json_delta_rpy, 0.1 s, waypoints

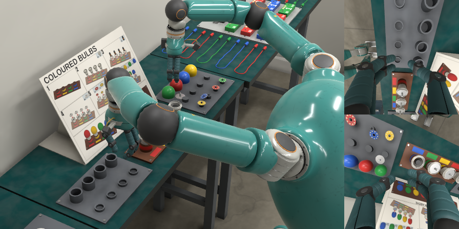R 565 -170 139, -1 4 -100, -37 93 4, 25, tips 0 -22 145, 12 21 147, -12 20 147. L 532 234 108, -1 0 -100, 100 -2 -1, 26, tips 0 22 146, 12 -21 147, -12 -21 146. Base. Camera -173 1337 1143, 36 -74 -57, -89 -45 2

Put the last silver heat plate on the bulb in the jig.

{"right": {"position": {"x": 5.5, "y": -28.5, "z": -9.1}, "rotation": {"roll": -0.6, "pitch": -0.3, "yaw": 2.1}, "thumb": {"thumb_x": 0.0, "thumb_y": -0.1, "thumb_z": 0.0}, "index": {"index_x": 0.0, "index_y": 1.1, "index_z": 0.0}, "middle": {"middle_x": 0.0, "middle_y": -0.5, "middle_z": -0.7}}, "left": {"position": {"x": -0.1, "y": 0.1, "z": -1.0}, "rotation": {"roll": 0.5, "pitch": 0.8, "yaw": 0.0}, "grip": 0.21, "thumb": {"thumb_x": 0.0, "thumb_y": 0.1, "thumb_z": 0.0}, "index": {"index_x": 0.0, "index_y": -0.9, "index_z": -0.1}, "middle": {"middle_x": 0.0, "middle_y": -1.0, "middle_z": 0.9}}, "base": {"forward": -0.1, "left": -0.4, "turn_left": 0.0}}
